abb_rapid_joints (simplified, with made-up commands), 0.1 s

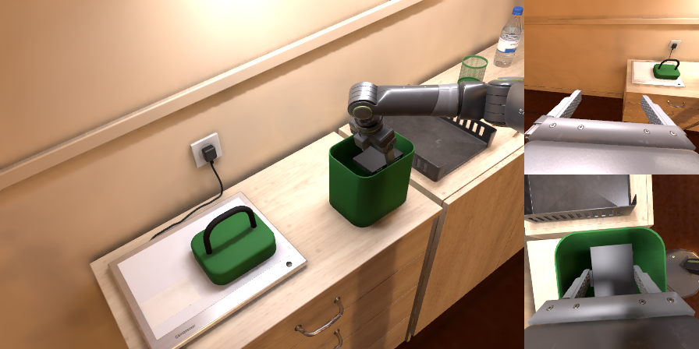R joints -2 64 89 50 -99 -48, 338 -623 156, -22 -22 -95, -71 70 0, 77. L joints 23 61 119 -104 63 -6, 557 294 442, 70 -51 -50, -63 -76 -11, 110. Torso joints 884. Camera 386 275 940, 21 -70 -68, -98 -19 -11
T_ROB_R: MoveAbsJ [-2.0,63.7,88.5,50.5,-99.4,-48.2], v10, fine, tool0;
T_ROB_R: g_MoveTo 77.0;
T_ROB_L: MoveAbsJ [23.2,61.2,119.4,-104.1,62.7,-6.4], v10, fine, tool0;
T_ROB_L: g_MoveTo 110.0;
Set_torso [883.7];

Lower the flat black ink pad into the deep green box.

T_ROB_R: MoveAbsJ [-1.4,58.1,84.1,44.3,-96.7,-51.3], v300, fine, tool0;
T_ROB_R: g_MoveTo 67.3;
T_ROB_L: MoveAbsJ [23.2,61.2,119.4,-104.1,62.6,-6.4], v10, fine, tool0;
